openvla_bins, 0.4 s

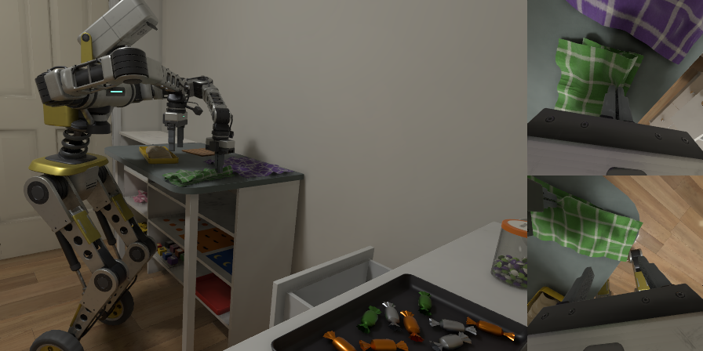R -315 -107 1291, -7 97 23, -9 23 -97, 80. L -175 -23 1408, -7 97 23, 82 19 -55, 2. Base. Camera 1142, 7 -97 -23

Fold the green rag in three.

128 128 128 128 128 128 185 122 101 130 131 133 133 9 128 128 128
